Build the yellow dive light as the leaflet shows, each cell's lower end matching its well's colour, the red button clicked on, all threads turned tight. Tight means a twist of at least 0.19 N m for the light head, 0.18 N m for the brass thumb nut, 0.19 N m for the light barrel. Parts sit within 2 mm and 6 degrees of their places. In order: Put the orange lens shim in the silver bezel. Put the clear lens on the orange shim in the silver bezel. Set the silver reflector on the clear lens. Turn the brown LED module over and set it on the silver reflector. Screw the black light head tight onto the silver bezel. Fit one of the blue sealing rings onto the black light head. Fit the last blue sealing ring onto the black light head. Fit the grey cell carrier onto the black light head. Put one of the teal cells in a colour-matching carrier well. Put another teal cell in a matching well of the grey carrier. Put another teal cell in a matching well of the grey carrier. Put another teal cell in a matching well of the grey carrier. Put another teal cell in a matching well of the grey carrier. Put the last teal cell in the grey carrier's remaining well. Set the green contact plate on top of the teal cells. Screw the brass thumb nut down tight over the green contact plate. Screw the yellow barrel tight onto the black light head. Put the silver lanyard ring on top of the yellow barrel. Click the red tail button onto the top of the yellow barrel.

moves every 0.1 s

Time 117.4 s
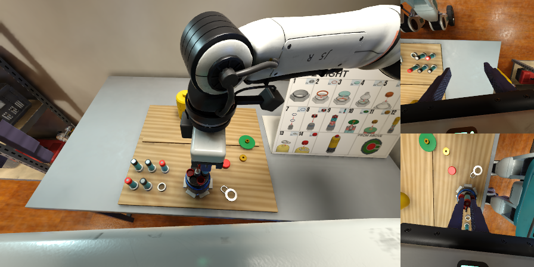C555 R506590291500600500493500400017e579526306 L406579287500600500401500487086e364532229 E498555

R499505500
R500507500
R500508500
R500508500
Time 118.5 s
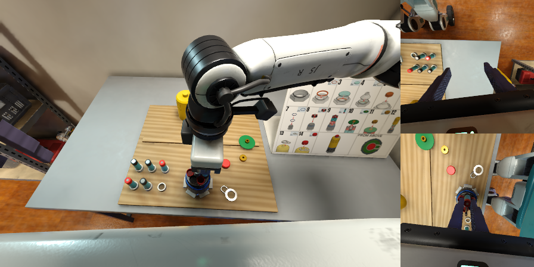C555 R505595291500600500493500400017e579528306 L406579287500600500401500487086e364532229 E498555

hold
hold
hold
hold
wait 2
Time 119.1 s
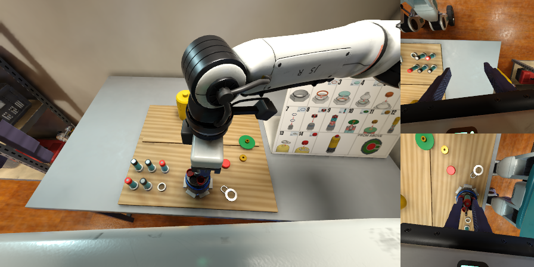C555 R505595291500600500493500400025e579528306 L406579287500600500401500487086e364532229 E498555

R501492500 L508503501500497500460
R502484500 L517508504500494500460
R509479501 L527512506499491500460
R517478501 L535515507500488500500
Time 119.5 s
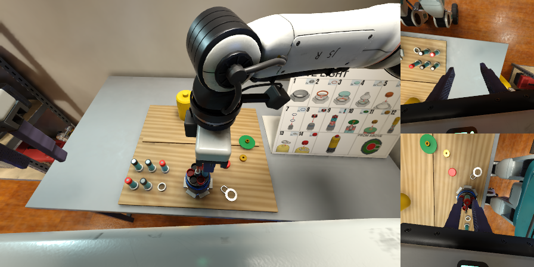C555 R508587291500600500493500400025e581525306 L415583289500600500403500476056e365530234 E498555

R528481501 L541518509500486500465e507481534
R538486501 L545519509500485499500e511478539
R545491502 L546519510501484499500
R549495502 L546520510501484499500
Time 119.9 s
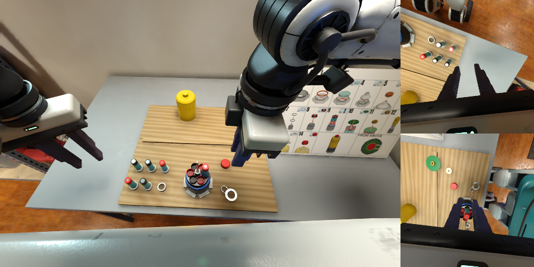C555 R526582291500600501493501400025e597524299 L435592294499600500411499454032e370521252 E498555

R550497502 L547520510500485499500
R550497503 L547519510500485499500
R550496503 L546519510501484499500e534493545
R549496502e540504457 L545520510501484499500e537495542
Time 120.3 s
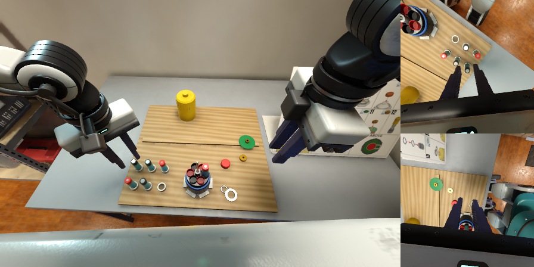C555 R548580292499600500493500400025e619527283 L455600298499600500425499434032e384517274 E498555

R546497502e533504458 L543519510501485499500
R541497502e526505462 L539516509500487499500
R532497501 L529512507500490499500
R522498501 L520509505501493499500
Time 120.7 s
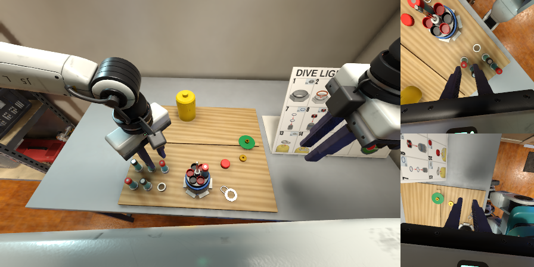C555 R564579293499600500494500400025e631529266 L470607301499600499438499422032e399517289 E498555

R511499501 L510505503
L503501501
hold
hold
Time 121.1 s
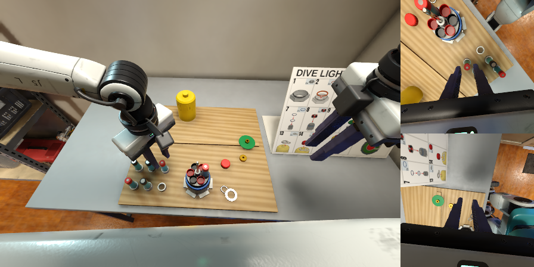C555 R566579293500600500493500400025e633530264 L472608301500600500439500421032e401518290 E498555

L500504501
L499509501
L499513501
L499513501
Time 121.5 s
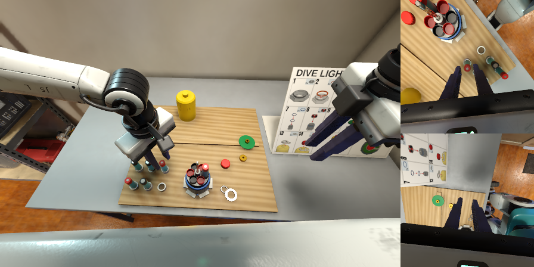C555 R566579293500600500493500400025e632530264 L472612302500600500439500421032e401520291 E498555

L499510501
L500506500
L500503500
hold
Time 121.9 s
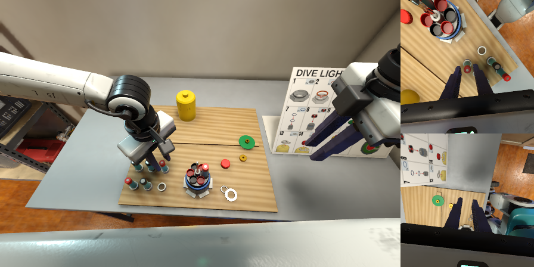C555 R566579293500600500493500400025e632530264 L472615302500600500439500421032e402522291 E498555

hold
L500500500500499500480
hold
hold
hold
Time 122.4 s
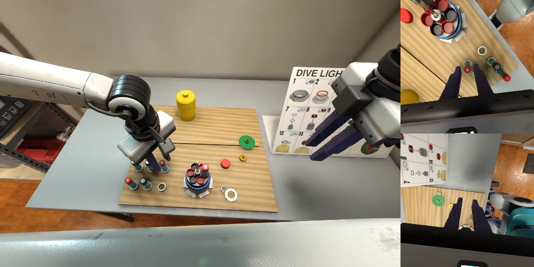C555 R566579293500600500493500400025e632530264 L472615302500600500439500420026e402522291 E498555

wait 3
L500500500500500500494
hold
hold
L500492500500502500500
L500483500500504500500
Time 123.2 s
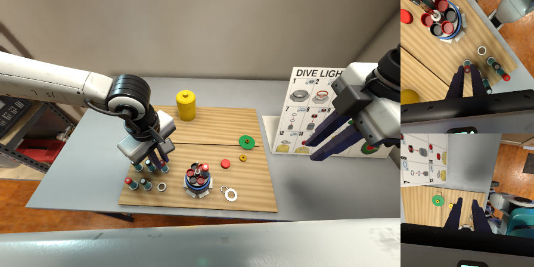C555 R566579293500600500493500400025e632530264 L472614302500600500439500421017e401521291 E498555

L501473500500506500500
L503466499500508500500
L508464497499509500500
L515465496499510500500e511480500
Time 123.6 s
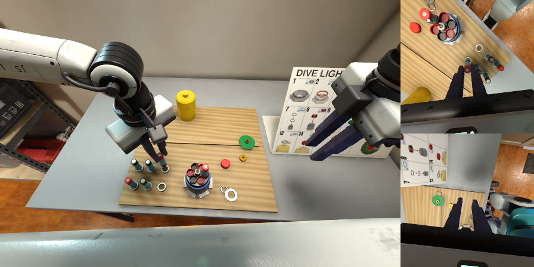C555 R566579293500600500493500400025e632530264 L473599302500600500430500429017e401515289 E498555

L525469494500511500500
L533474492500511500500
L536480491500510500500
L536487491500510500500
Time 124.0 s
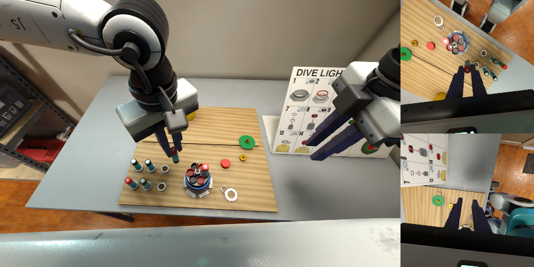C555 R566578293500600500493500400025e632529264 L487587298500600500419500441017e413507293 E498555

L530495493500510500500
L523502494500508499500
L514508497500506499500
L506510499500505499500
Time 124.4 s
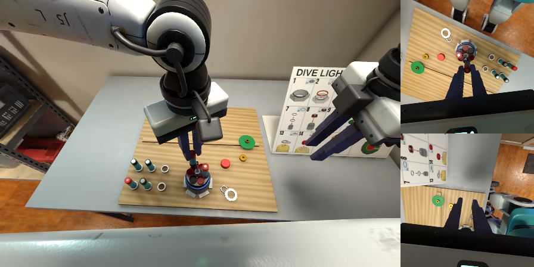C555 R566578293500600500493500400025e632529264 L497587296500600500412500452017e423508296 E498555

L502507499
hold
hold
hold
L500501501
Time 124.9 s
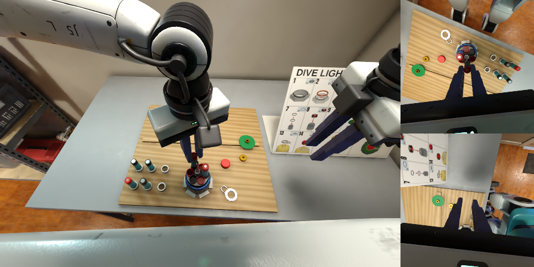C555 R566578293500600500493500400025e632530264 L498589296501600500411500454017e423509297 E498555

L500503501
L500505500
L499507499
L499508500e503499500
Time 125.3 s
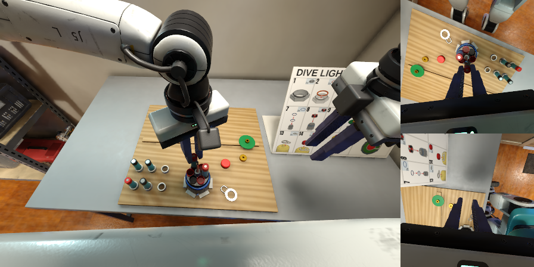C555 R566579293500600500493500400025e632530264 L497591296500600500411500454017e423510297 E498555

L500508500e503501501
L501507500e503504502
L500505500e502502501
L500502500
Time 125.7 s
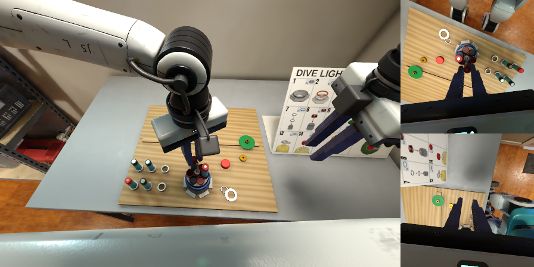C555 R566579293500600500493500400025e632530264 L498595296500600500411500454017e424511298 E498555

hold
hold
L500500500500500501510
L500500500500500501508
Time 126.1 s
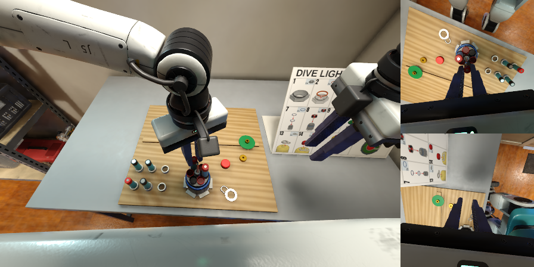C555 R566579293500600500493500400025e632530264 L498595296500600500411500454017e424510298 E498555

L500500500500500500500
R500500500
hold
hold
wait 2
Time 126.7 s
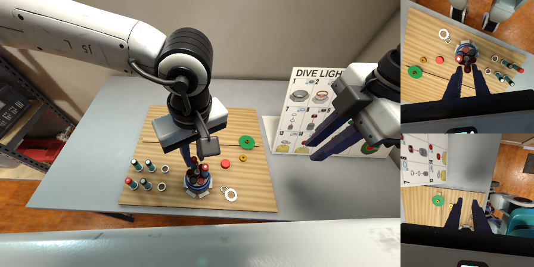C555 R566579293500600500493500400025e632530264 L498595296500600500411500454025e424510298 E498555

L500494500500497500500
L499488500500493500500
L497483500500489500500
L495482499500486500507
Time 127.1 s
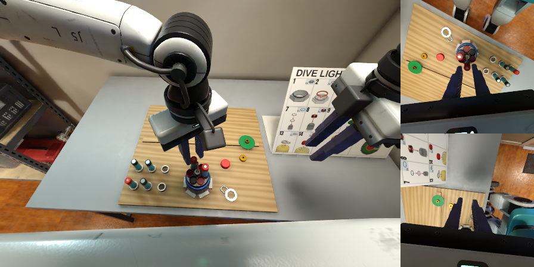C555 R566579293500600500493500400025e632530264 L497590296500600500416500445025e423508297 E498555

L489488498500484500500
L482496497500483500500
L475504496499482500500
L471511496499482500500
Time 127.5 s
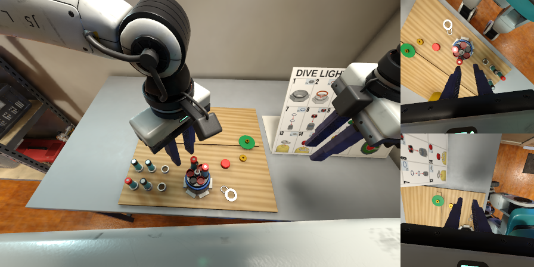C555 R566579293500600500493500400025e632530264 L489588294500600500433500425032e415506293 E498555

L469515495500483500500
L469516495500483500500e474503487
L469516495500482501500
L469515495500482501500
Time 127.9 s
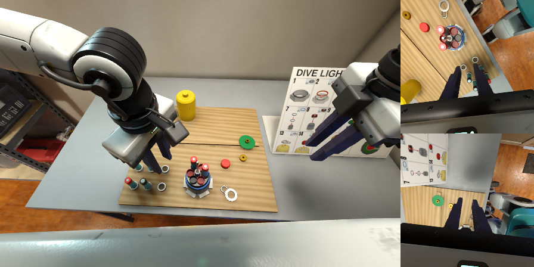C555 R566579293500600500493500400025e632530264 L476594292500600500456500410032e403508288 E498555

L469515495500482500500
L469515495500482500500
L469515495500482501500
L470515495499483501500
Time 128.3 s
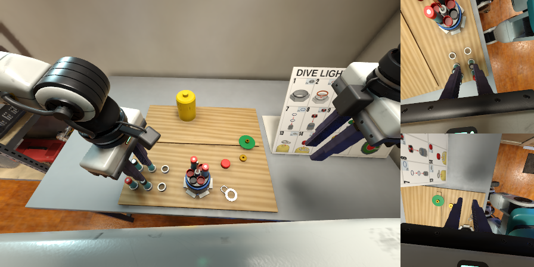C555 R566579293500600500493500400025e633530264 L462601290500600500483500401032e390512280 E498555

L472514495499484500500
L474513496500485500500e479508479
L480510497500489501500
L486506498500492501500
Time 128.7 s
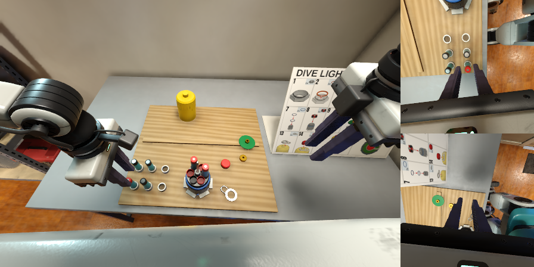C555 R566579293500600500493500400025e633530264 L451607288501600500505500400032e381517271 E498555

L493503499
hold
L500500500
hold
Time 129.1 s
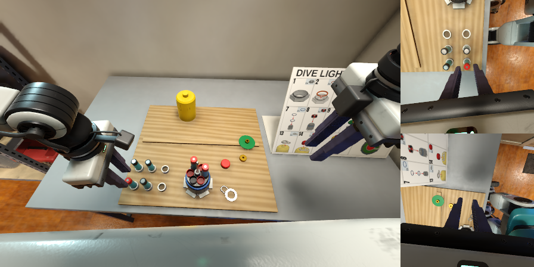C555 R566579293500600500493500400025e632530264 L449608288500600500509500400032e380518269 E498555

L500501500
L499505500
L499509500
L499512501
